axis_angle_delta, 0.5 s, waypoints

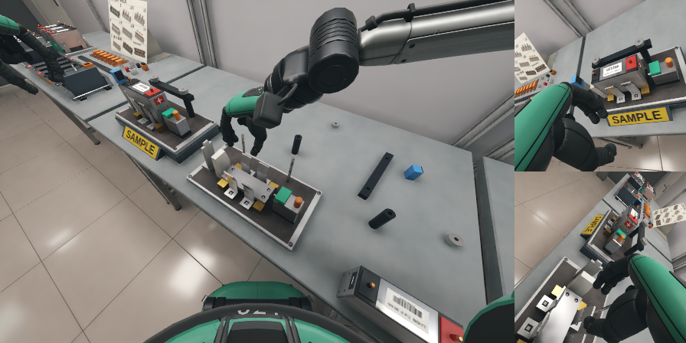R 405 30 182, 5 8 -100, 53 84 9, 39, tips 15 20 125, 24 74 125, 6 74 125, -10 40 66, -21 39 60. L 494 437 274, 0 0 -100, -98 17 0, 36, tips 15 -21 124, 24 -72 125, 7 -72 126, -10 -40 66, -22 -39 59. Base. Head 0 45. Camera 136 0 435, 61 0 -79, 0 -100 0

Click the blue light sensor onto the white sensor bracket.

right position: 1.8 -19.1 -4.2; rotation: -0.24 0.10 0.96 7.0; gripper: 4.0; thumb: 0.0 -0.1 0.0; index: 0.0 0.0 0.0; middle: 0.0 0.0 0.0; ring: 0.0 0.0 0.0; little: 0.0 0.0 0.0
left position: 0.0 0.0 0.0; rotation: 0.98 0.07 0.19 0.1; gripper: 3.7; thumb: 0.0 0.0 0.0; index: 0.0 0.0 0.0; middle: 0.0 -0.1 0.0; ring: 0.0 0.0 0.0; little: 0.1 0.0 -0.1
base: 0.0 0.0 0.0
